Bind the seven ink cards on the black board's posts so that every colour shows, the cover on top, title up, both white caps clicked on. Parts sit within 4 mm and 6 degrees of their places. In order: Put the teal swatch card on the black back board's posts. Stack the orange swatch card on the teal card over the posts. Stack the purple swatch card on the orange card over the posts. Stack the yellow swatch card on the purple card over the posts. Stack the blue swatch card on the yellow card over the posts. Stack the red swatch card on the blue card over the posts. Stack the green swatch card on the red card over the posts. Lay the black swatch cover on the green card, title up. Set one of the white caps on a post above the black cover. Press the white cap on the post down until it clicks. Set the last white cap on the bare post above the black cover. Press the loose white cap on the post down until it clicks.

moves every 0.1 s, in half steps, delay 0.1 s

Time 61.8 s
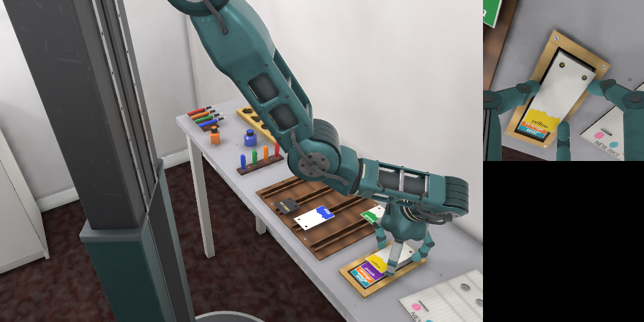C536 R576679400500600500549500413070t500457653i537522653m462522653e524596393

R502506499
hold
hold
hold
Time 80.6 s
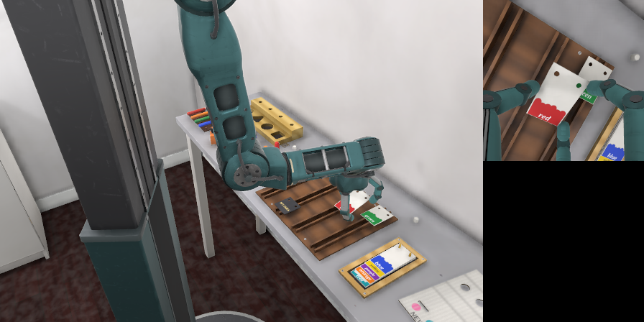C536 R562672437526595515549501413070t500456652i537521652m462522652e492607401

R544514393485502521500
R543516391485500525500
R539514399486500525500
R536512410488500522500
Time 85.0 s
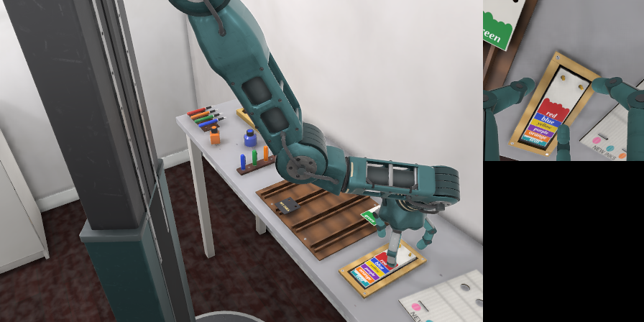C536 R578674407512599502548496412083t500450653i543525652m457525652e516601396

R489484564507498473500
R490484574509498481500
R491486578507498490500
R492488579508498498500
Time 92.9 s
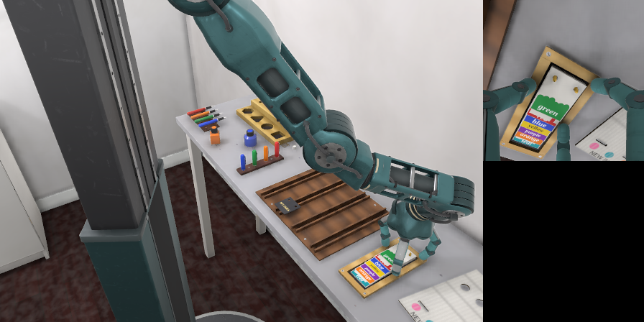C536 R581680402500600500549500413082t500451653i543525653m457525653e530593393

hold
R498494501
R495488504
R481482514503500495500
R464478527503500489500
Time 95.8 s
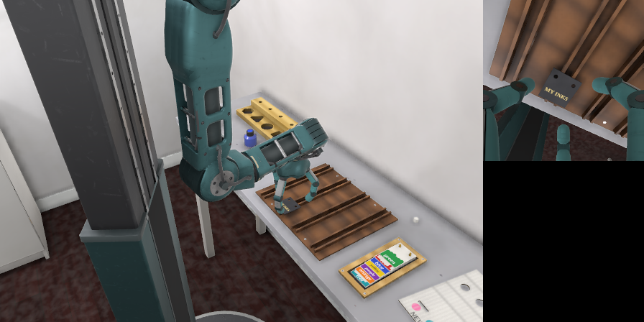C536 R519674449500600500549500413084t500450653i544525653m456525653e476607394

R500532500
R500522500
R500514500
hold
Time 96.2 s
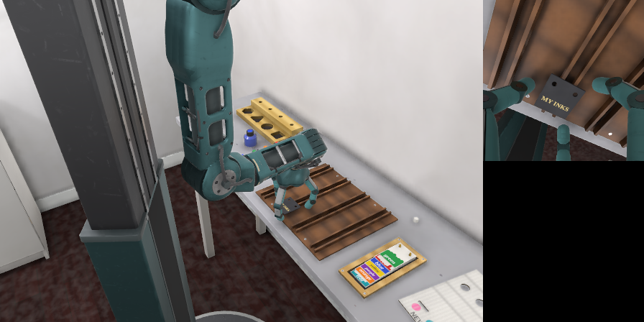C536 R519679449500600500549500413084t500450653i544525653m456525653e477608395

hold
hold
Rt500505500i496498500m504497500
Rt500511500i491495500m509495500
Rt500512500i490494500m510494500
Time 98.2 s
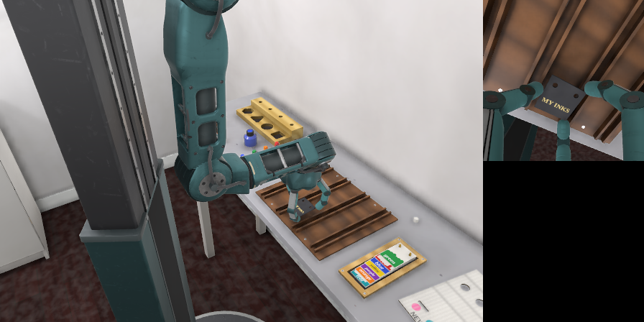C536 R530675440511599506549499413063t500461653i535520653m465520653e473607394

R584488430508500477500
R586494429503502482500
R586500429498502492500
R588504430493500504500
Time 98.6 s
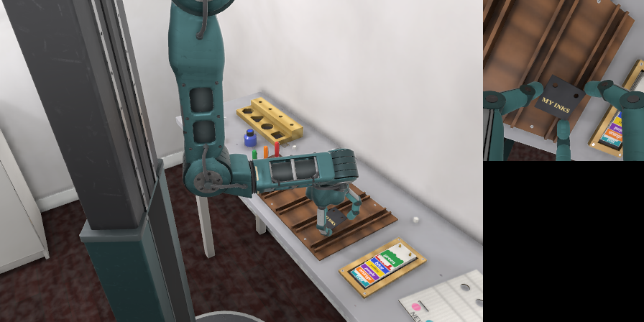C536 R547672426526596511548497412063t500461653i535520653m465520653e475607398

R590508430490500515500
R590512430490502524500
R585514434489502526500
R577512442490500524500
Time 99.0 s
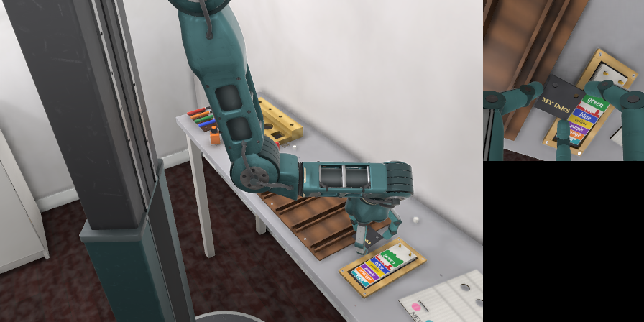C536 R566675411514599505548498412063t500461653i535520653m465520653e498606398

R559508453491500519500
R539506468494500514500
R520504482
R507500494499500502500
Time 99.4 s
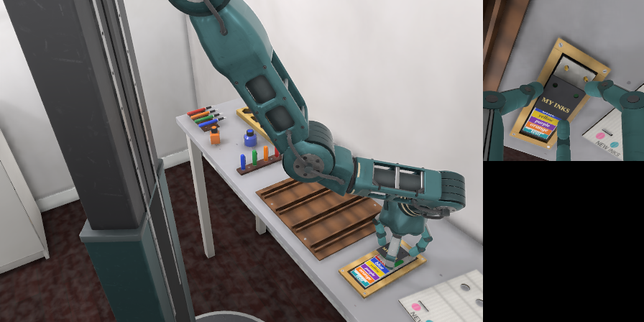C536 R577676402501600500548500413063t500461653i535520653m465520653e523597394

hold
hold
hold
R503502503501500502500
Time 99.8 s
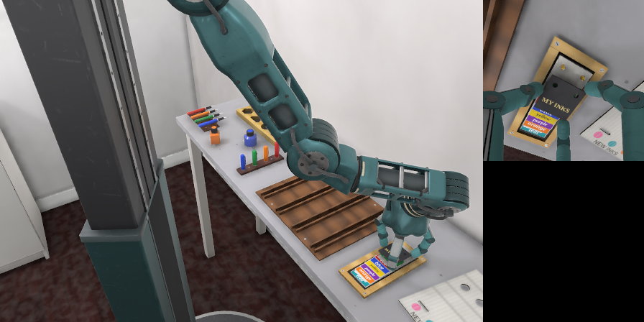C536 R577676401500600500548499412063t500461653i535520653m465520653e523597394

R508502506499500504500
R517500510498502507500
R520500513496502507500
R520502511496500507500
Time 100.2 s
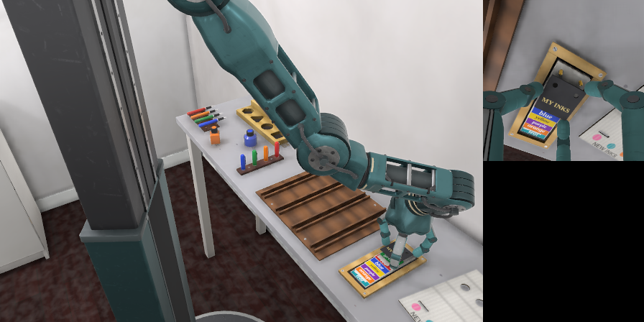C536 R579677403497600499548500412063t500461653i535520653m465520653e528594394

R515504508495500506500
R508506506
R501510502501500502500
R500510500
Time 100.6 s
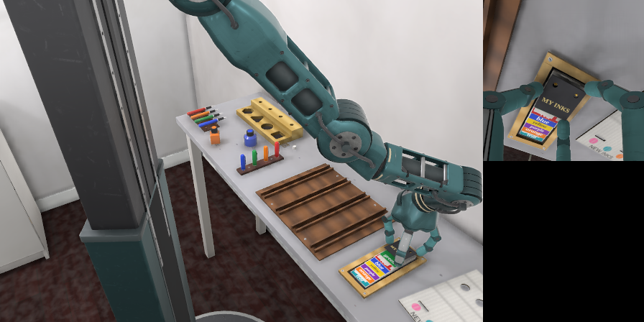C536 R581678405493600496548500412063t500461653i535520653m465520653e537588395

R502506499500500500500
R500504500
hold
hold
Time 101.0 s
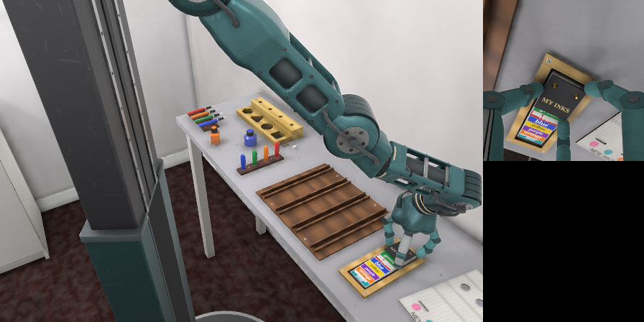C536 R582679404493600496548500412062t500461653i535520653m465520653e538586395

hold
Ri499500500m501500500
Rt500499500i501500500m499500500
Rt500498500i501501500m499501500
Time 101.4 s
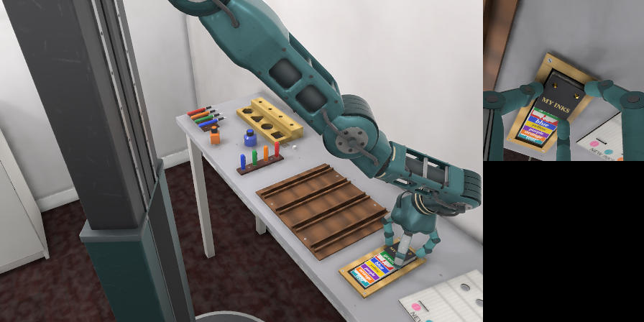C536 R581679404493600496548500412063t500461653i535520653m465520653e538586395

Rt500497500i502501500m498501500
Rt500497500i503502500m497502500
Rt500494500i505503500m494504500
Rt500491500i509505500m489506500
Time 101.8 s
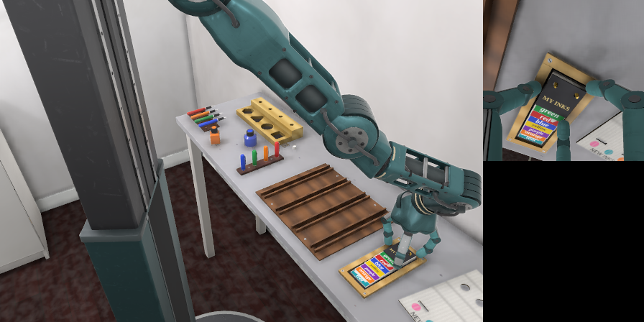C536 R581679404493600496548500412069t500457653i537521653m463522652e538587395

Ri510506500m493504500
Ri509505500m497502500
Ri507504500
hold
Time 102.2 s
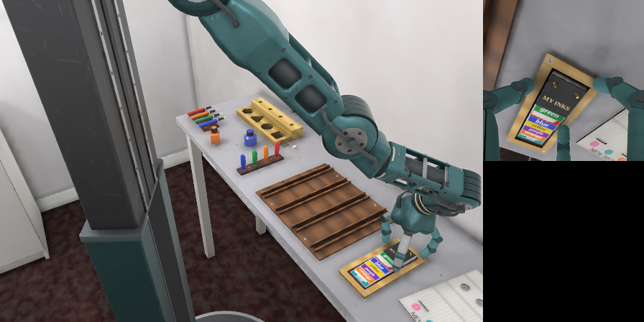C536 R581679404493600496548500412086t500450653i545526653m456525653e538587395

hold
R500494500i501501500
R502488501500502500500t500503500i499499500m502499500
R502480508500510494500t500509500i492496500m507496500
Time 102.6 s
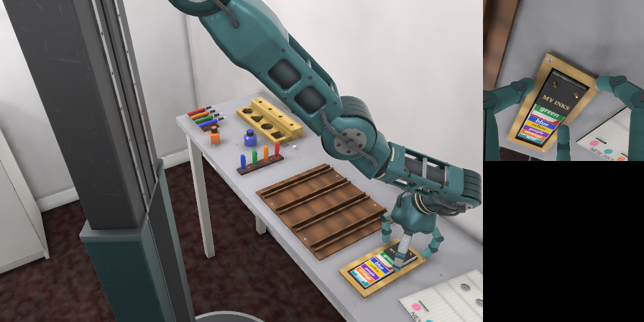C536 R582678404493600496548500412088t500450653i548528653m456525653e538587395

R502476514502518487500t500512500i490494500m510494500
R502474522505530480500t500512500i490494500m510494500
R506476527509542474500t500513500i490494500m511494500
R506478534512548471500t500513500i490494500m511494500
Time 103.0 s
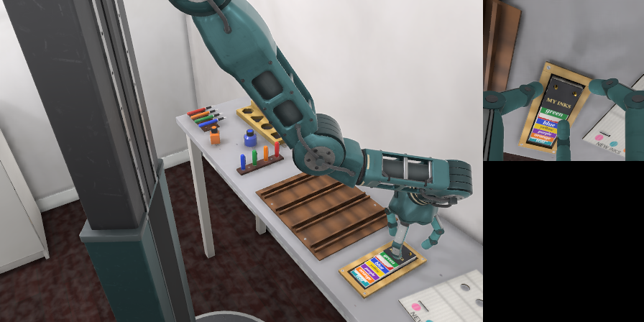C536 R583673408503600499532498405064t500463653i538522653m466520653e526596396

R508480535514552469500t500513500i489494500m511494500
R509484539518552470500t500506500i489494500m511494500
R509486539521552473500t500506500i489494500m505497500
R512490540523554479500i490494500m505497500
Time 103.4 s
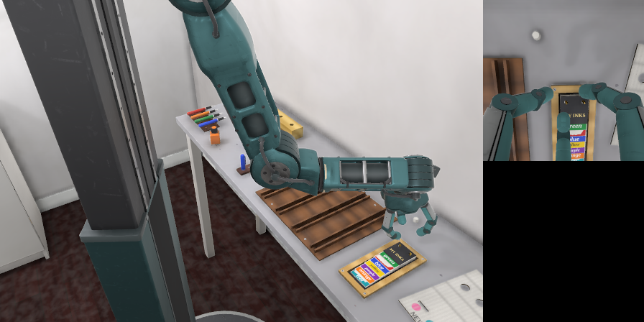C536 R585669416525597505495506400036t500476653i526515653m478513653e507604398

R514494542523556487500t500506498i496498498m505497498
R514502542524556495500t500513494i487493493m516491492
R515506544523558501500t500502499i498499499m502499499
R515510544523558506500t500505498i491495497m506496497
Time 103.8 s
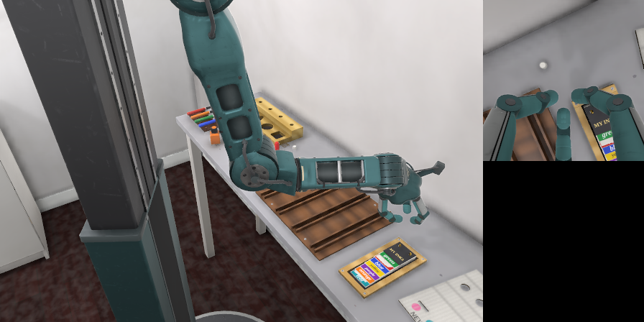C536 R589669426534594508452525416011t500487649i514508649m489506648e496607400

R515510544523558508500t500506497i489493495m509495495
R514510540521554506500t500495502i503502503m495503503
R513508536518546505500
R508506527513532502500t500491504
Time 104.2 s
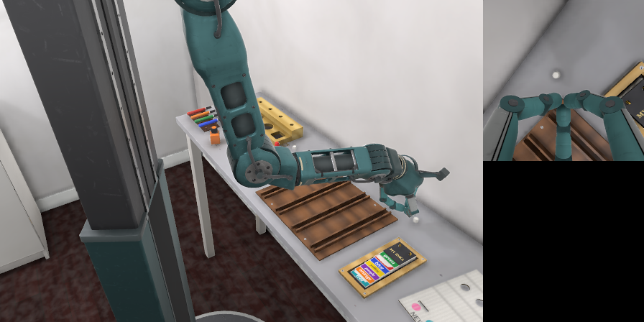C536 R591671434532594509424532444015t500483651i513508651m487508651e497606403

R505502517509520502500
R502502508504510501500
hold
hold
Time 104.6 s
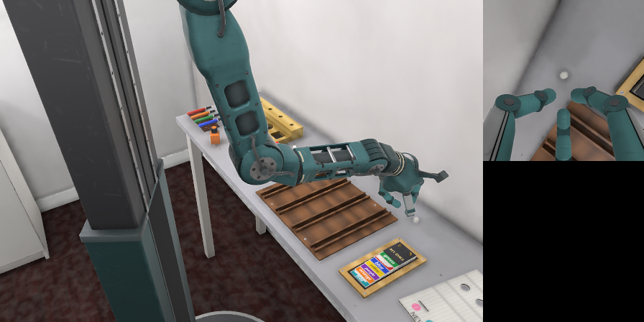C536 R592671436533594510419534453023t500480652i517510653m483510652e498606404

hold
R502502499499500504500
R506504498498500509500
R516510497496500514500
R522516498494500521500
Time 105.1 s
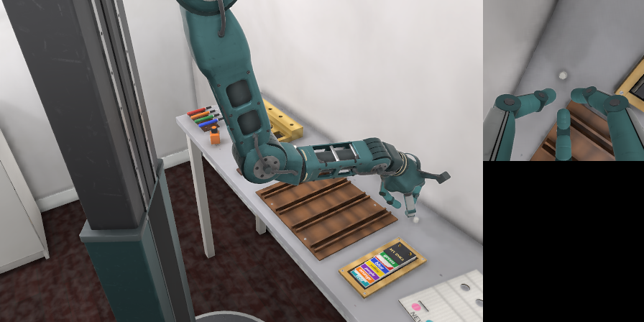C536 R593672436529595509417530452024t500480652i517510653m483510652e500606404

R529520498491500528500
R532522497490500530500
R530524497491500528500
R522524498494500523500
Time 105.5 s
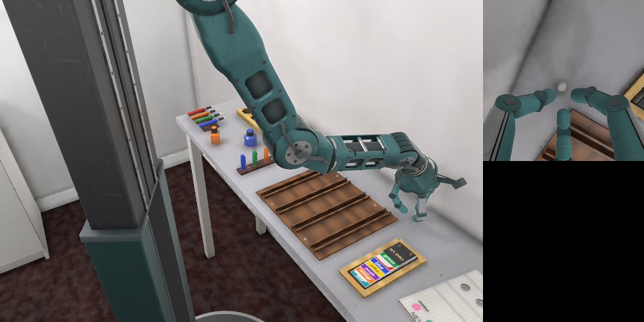C536 R599678435508600502413508451024t500480652i517510653m483510652e519598409

R515522500496500516500
R508520500496500509500
R502514499
R500508500
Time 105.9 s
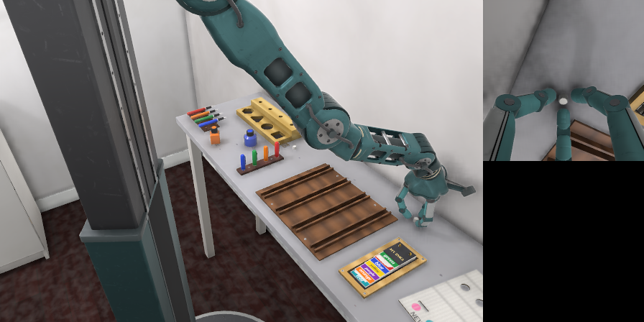C536 R601682435500600500413499451024t500480652i517510653m483510652e530592412

hold
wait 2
Rt500502500i498499500m502499500
Rt500505500i496498500m504498500
hold
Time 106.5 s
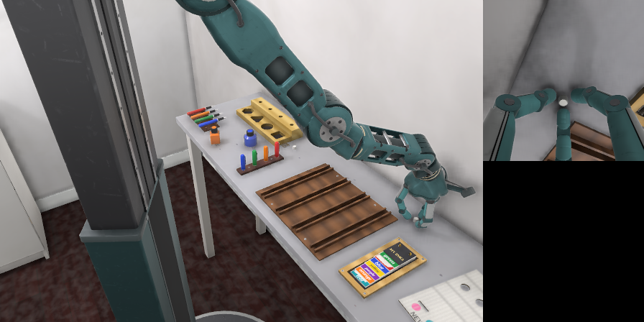C536 R601682435500600500413500451022t500481652i517510652m483510652e530591412

Rt500505500i496497500m504498500
Rt500505500i496497500m504498500
Rt500501500i499499500m501500500
Rt500503498i495497497m505497497
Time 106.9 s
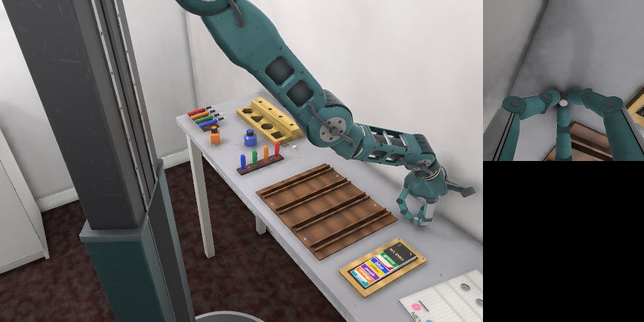C536 R601682435500600500413500451012t500486652i513507653m487507652e530591412

Rt500504498i494497497m506497497
hold
Rt500503499
hold
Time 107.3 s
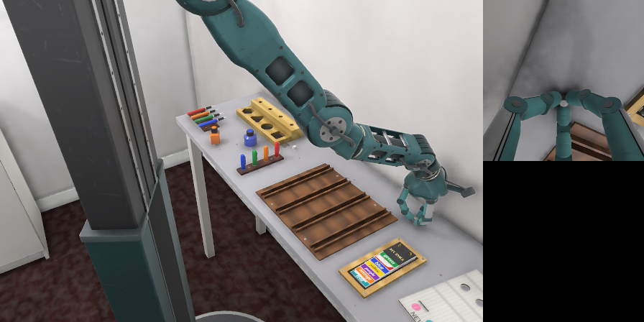C536 R601682435500600500413500451009t500488652i511506652m489507652e530591412

hold
R498496499
R497490497
R495480491503502495500
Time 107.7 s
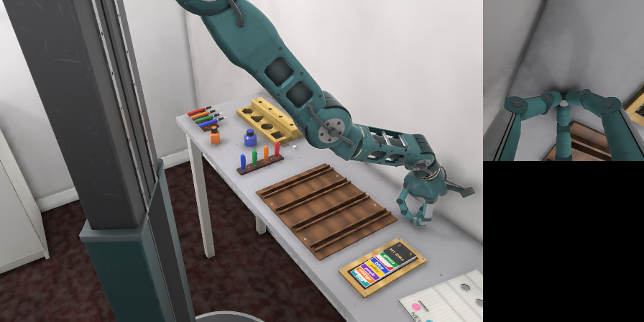C536 R601681435500600500413500451009t500488652i511506652m489507652e529593411

R489474484503502489500
R482474474505504480500
R478474467505506476500
R472478462508508471500
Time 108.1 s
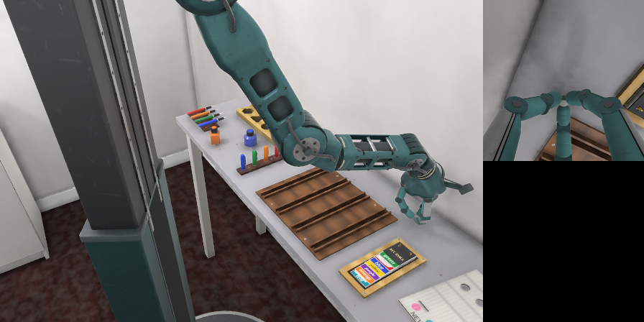C536 R598677431510599502412510453009t500488652i511506652m489506652e518599408

R473480458507508469500
R472484454505508476500
R471488452504508484500
R473496452502510499500
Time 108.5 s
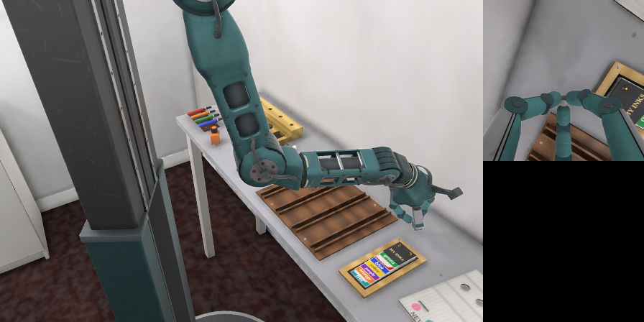C536 R593672422529596506413529459009t500488652i511506652m489506652e500606402

R476502453500510515500
R479506456497508526500
R481510458494506531500
R483508463494506531500
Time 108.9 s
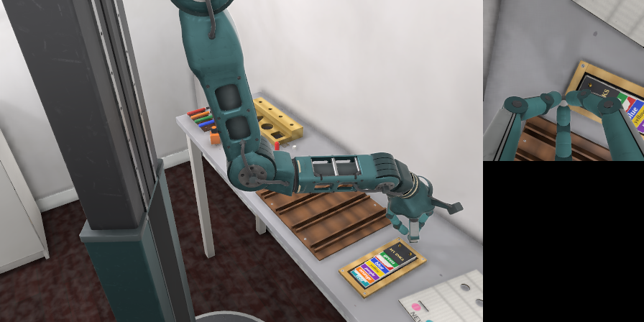C536 R587673413518598504408519464009t500488652i511506652m489506652e495607400

R485506469495506526500
R489504478495506520500
R494502485498504513500
R496502493
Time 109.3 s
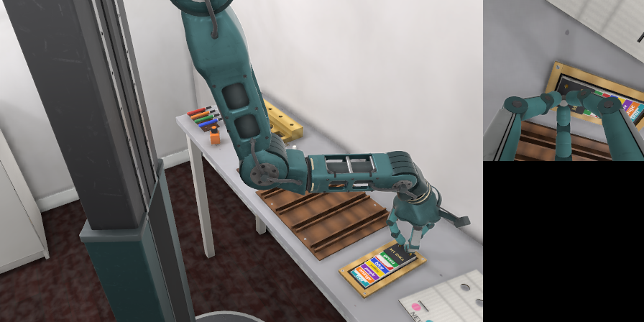C536 R584674406501600501405501468009t500488652i511506652m489506652e502605399

hold
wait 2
R502500499
R505502496498500501500
R510504493
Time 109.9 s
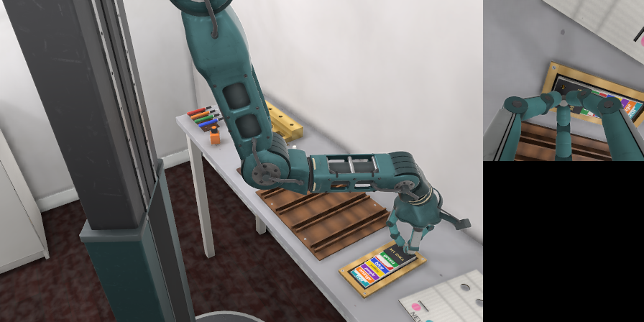C536 R584674406500600501405500468009t500488652i511506652m489506652e503605399

R512504490
R508506491
R505508496
R504510499
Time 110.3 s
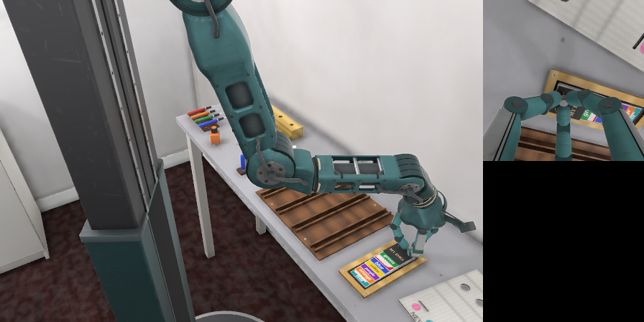C536 R586675404500600500405499468009t500488652i511506652m489506652e505605399

R502508499
R500506500
R500506500
hold
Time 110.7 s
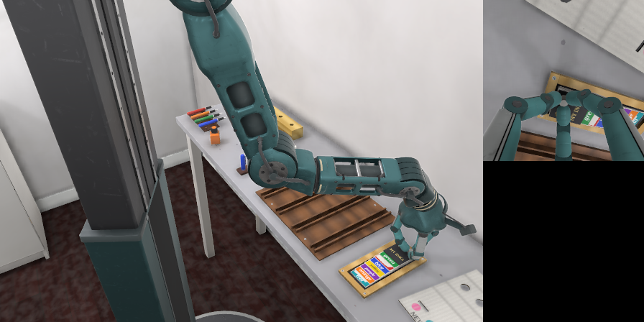C536 R586677404500600500405500468009t500488652i511506652m489506652e505604399

R500500500
hold
hold
Rt500502499i497498499m503498499
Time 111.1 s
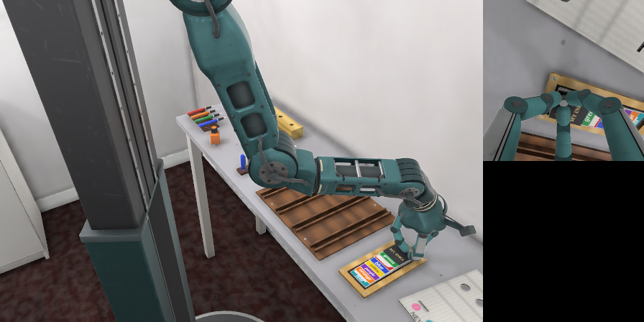C536 R586677404500600500405500468009t500488652i511506652m489506652e506604399

Rt500501500i499499500m501499500
Rt500499500i501500500m499500500
Rt500499500i501501500
Rt500498500i502501500m498501500
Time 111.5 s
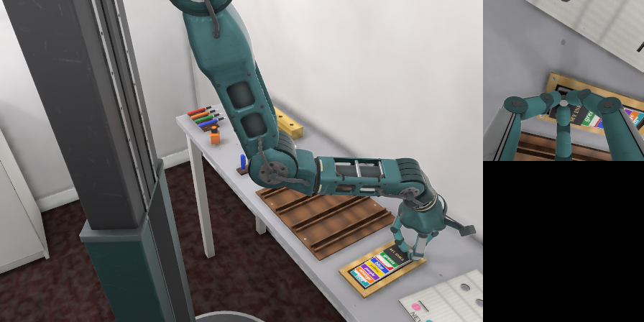C536 R586677404500600500405500468011t500487652i512507652m488507652e506604399

hold
Rm499501500
Rt500498500
Ri501501500
R500494500m499500500
R500490500t500502500i498499500m502499500
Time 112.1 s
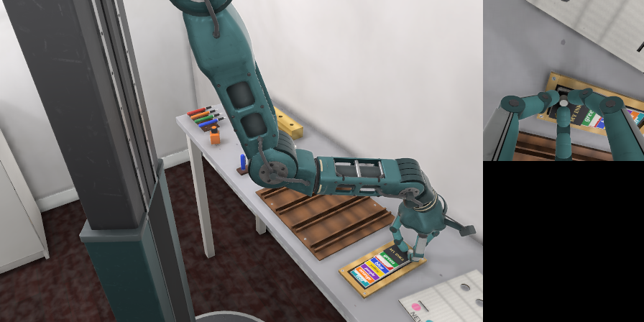C536 R586677404500600500405500468015t500484652i513508652m486508652e505604399

R500486500t500504500i496498500m504498500
R498486501t500504500
R500490500t500504500i496497500m504498500
Rt500504500i496497500m504498500
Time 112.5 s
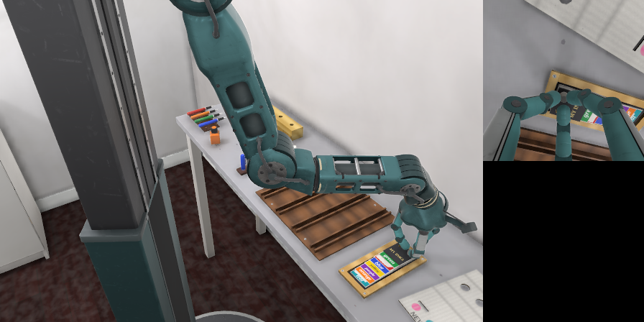C536 R586675404500600500405500468009t500487652i511506653m489506652e505605399

R500502500t500504500i496497500m504498500
R500506500t500504500i495497500m504498500
R498510501t500504500m504497500
R498512501t500503499i495497498m504498498
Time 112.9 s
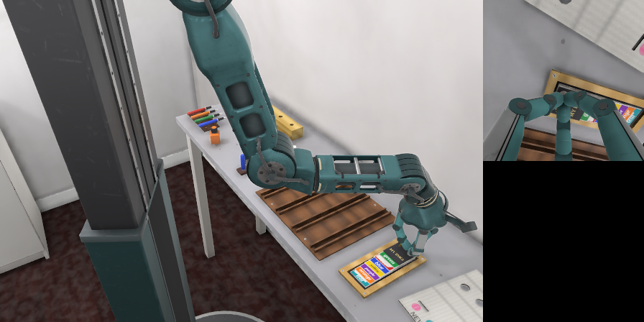C536 R586675404500600500405500468001t500491653i507504653m492504653e505605399

R496516499t500506497i491495495m509495495
R494522500498500501500
R494526502t500507497i491495495
R492530500
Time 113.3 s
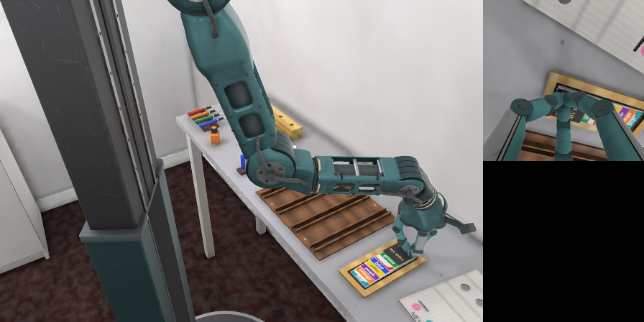C536 R586676404501600499405501468000t500492653i506504653m493504653e505604399

R492532500t500506497
R492534500
hold
hold
R492528500
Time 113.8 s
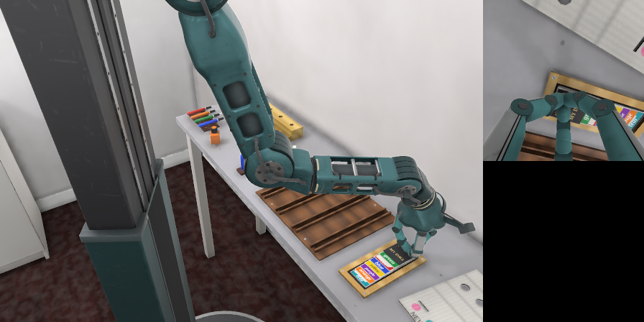C536 R586676404502600499405502468000t500492652i507504652m493504652e505604399

R494524502
R496512501
R499498502501500502500
R504484505501500498500t500501498i496498497m504498497
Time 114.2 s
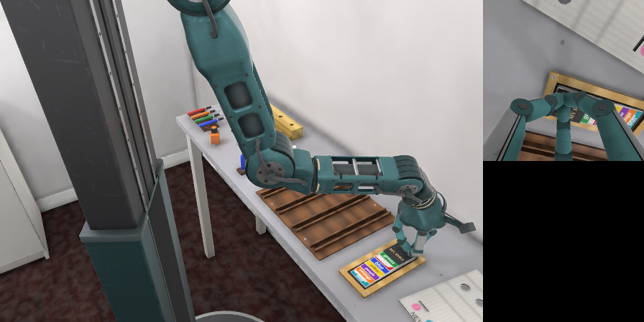C536 R586676404501600499405500468000t500492652i507504653m493504653e504605399

R507468508502502491500t500493500i504503499m496503499
R512458511503506482500t500488500i510506500m490506500
R513458517503508476500i510506500m490506500
R521458521505510474500
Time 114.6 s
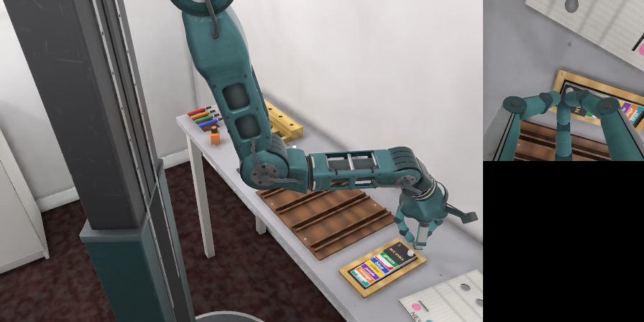C536 R588669406509600500405509471012t500484652i512507652m488507652e501606399

R526460524505510474500
R526462524505510476500t500499500
R521464521506508477500
R515474516504506484500
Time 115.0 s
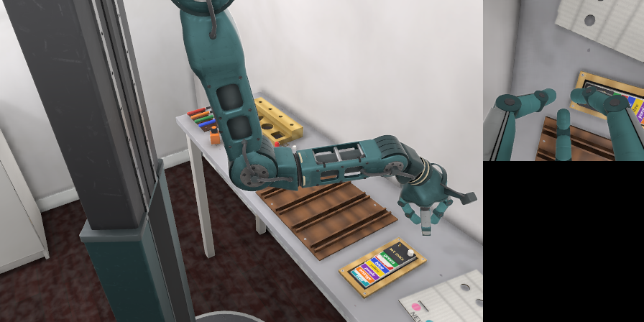C536 R594661411528596503406527478023t500480652i517510652m483510652e496607400

R509484510504504491500
hold
hold
R500500500
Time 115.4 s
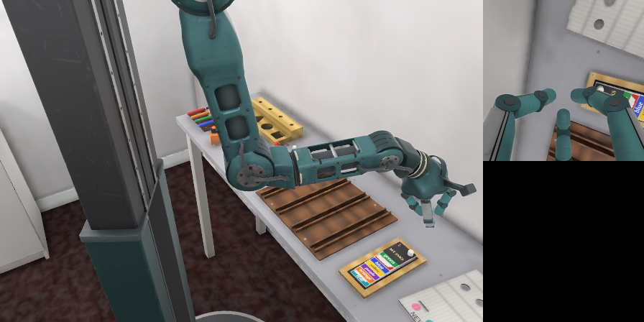C536 R596657413533594504408534481023t500480652i517510652m483510652e494607400

R500500500
hold
B500500505
B500500513
B501500524
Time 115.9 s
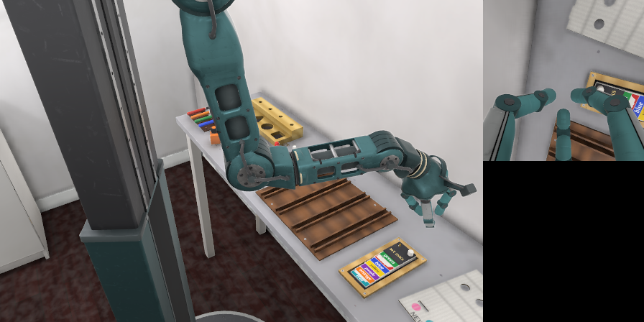C536 R595657413533594504408533481023t500480652i517510652m483510652e494607400

R501500502 B501500534
B501500543
B501500551
R498500502500500498500 B501500559
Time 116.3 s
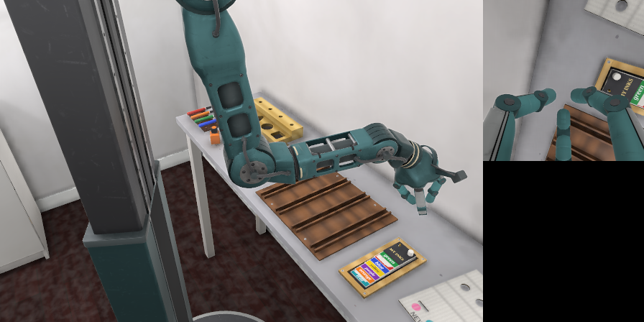C536 R594657425533594507410533473023t500480652i517510652m483510652e495607403

B502500566
B502500571
B502500576
B502500580
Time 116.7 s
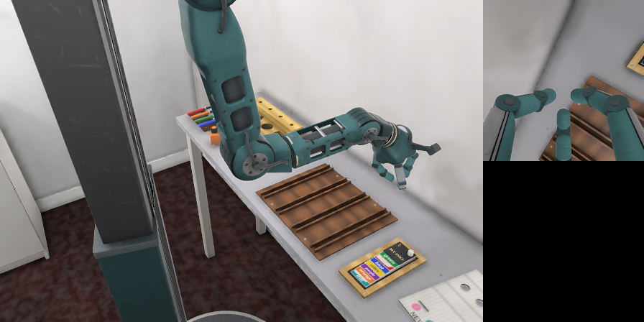C536 R587657450532594513417534456023t500480652i517510652m483510652e494607409

B502500582
B502500584
B502500584
B502500584
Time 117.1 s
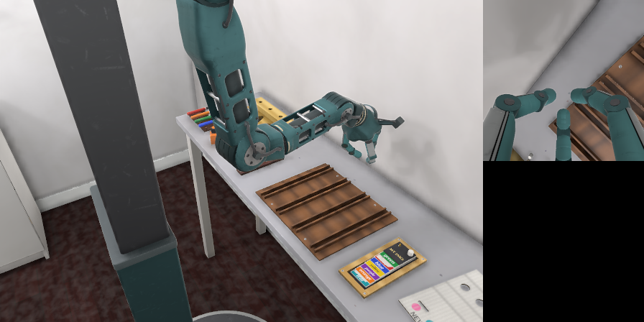C536 R573657478528594520429534438023t500480652i517510652m483510652e491607416

B502500581
B502500578
B502500573
B501500568
